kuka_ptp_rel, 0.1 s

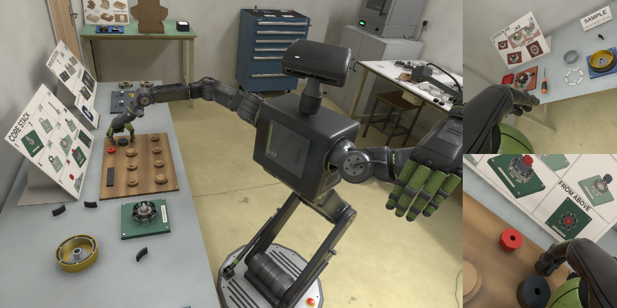R joints 125 105 -126 84 76 -51 9, 366 -668 16, 0 0 -100, 91 -42 0, 61, tips 15 9 125, 23 85 126, 6 85 125, -10 40 66, -22 39 60. L joints 30 124 17 97 124 -93 15, 280 402 439, 0 0 -100, -100 0 0, 96, tips 15 12 123, 21 -106 124, 4 -106 125, -13 -107 122, -28 -104 102. Torso joints 346. Base. Camera 804 495 774, -57 -60 -56, -76 65 7

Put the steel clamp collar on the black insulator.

R: GRIP(59.1)
R: SET_thumb({thumb_x 0.0, thumb_y 2.7, thumb_z 0.0})
R: SET_index({index_x 0.0, index_y -2.5, index_z 0.0})
R: SET_middle({middle_x 0.0, middle_y -3.1, middle_z 0.0})
